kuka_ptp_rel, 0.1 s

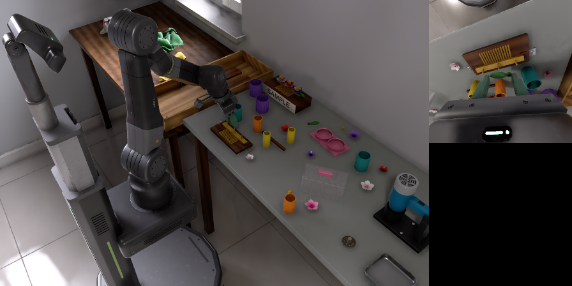R joints -20 15 117 -16 35 45, 440 31 87, 30 -7 -95, 22 97 0, 49. Torso joints 351. Base. Camera -241 -916 1068, 39 62 -69, 82 -57 -5

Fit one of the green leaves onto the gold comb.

PTP_REL {A1 3.97, A2 0.19, A3 -0.75, A4 3.42, A5 -0.41, A6 -9.31}
GRIP(42.9)
